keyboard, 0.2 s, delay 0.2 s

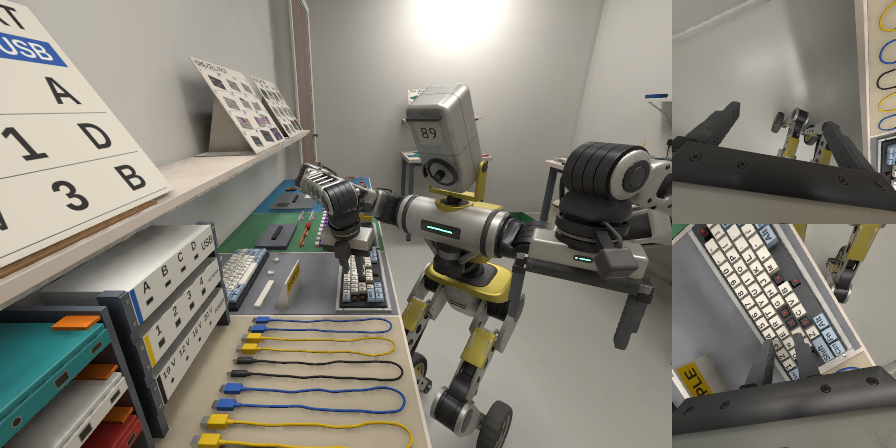R 29 367 669, 13 95 30, 92 0 -40, 26. L 304 286 355, 0 100 0, -82 0 57, 110. Base. Camera 1239, -1 35 94, 100 4 0

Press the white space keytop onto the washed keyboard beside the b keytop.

R> a26 r5 s6 e20
